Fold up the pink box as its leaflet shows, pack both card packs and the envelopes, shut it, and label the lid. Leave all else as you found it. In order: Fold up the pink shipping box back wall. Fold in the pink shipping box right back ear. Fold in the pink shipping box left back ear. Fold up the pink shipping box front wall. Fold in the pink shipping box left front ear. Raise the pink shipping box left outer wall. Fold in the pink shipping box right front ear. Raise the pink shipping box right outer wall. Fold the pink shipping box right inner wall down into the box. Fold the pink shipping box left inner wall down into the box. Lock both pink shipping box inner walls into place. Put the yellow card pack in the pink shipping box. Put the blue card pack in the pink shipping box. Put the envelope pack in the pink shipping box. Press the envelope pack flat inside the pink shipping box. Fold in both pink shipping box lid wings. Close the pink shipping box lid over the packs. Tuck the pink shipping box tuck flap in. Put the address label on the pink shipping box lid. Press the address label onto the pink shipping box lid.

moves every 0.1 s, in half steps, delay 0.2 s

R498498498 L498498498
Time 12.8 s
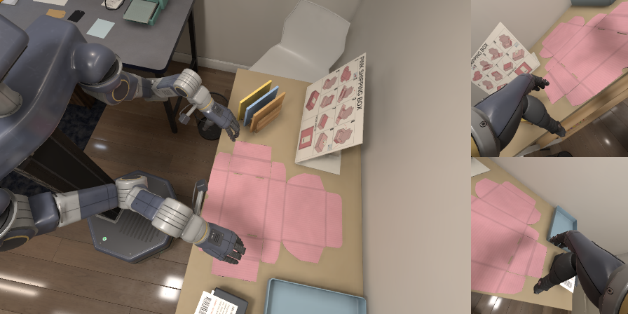C565 R505696274500600500594500467096t515488623i521606624m504606625r487607622l472604602e435699311 L502711372500600500406500533096t515512623i521394624m504394625r487393622l472396602e437713421

hold
L504498498
R496500500 L514496498502500498500e514500494
L526492496502498496500e524500490
L536490492502498494500e532498486
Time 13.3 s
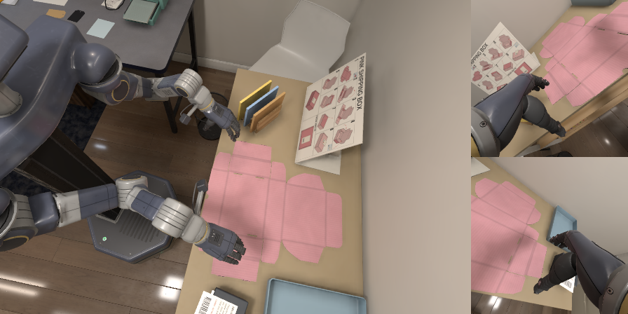C565 R505696274500600500594500467096t515488623i521606624m504606625r487607622l472604602e435699311 L504711372500600501406500533096t515512623i521394624m504394625r487393622l472396602e439712420

L544486485502498492500e538498481
L550484481502498492500e544496475
L556484477502498492500e550496469
L558482469500498492500e551496461
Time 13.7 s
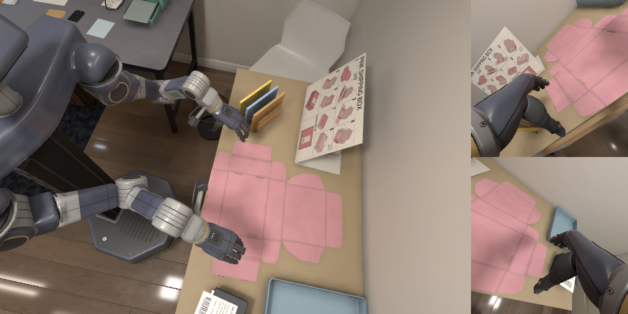C565 R505696274500600500594500467096t515488623i521606624m504606625r487607622l472604602e435699311 L514708369505600502405504532096t515512623i521394624m504394625r487393622l472396602e447712416

L559480461500498494500e553496453
L557480455500498494500e551494445
L553482449498500494500e545496441
L549484443e541496437
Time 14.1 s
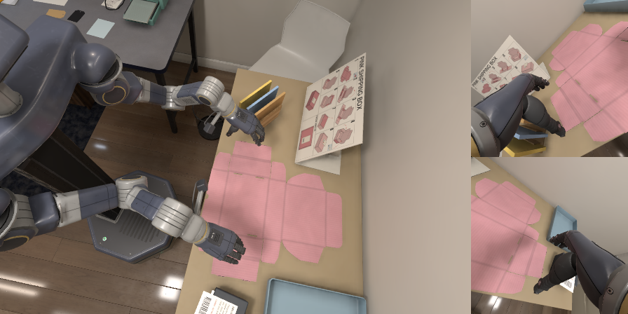C565 R505696274500600500594500467096t515488623i521606624m504606625r487607622l472604602e435699311 L528704361509600502405508530096t515512623i521394624m504394625r487393622l472396602e459710406

L543488439498500496500e537496436
L535492436496500498500e529496436
L527494436496502500500e523496436
L521496440e517496438
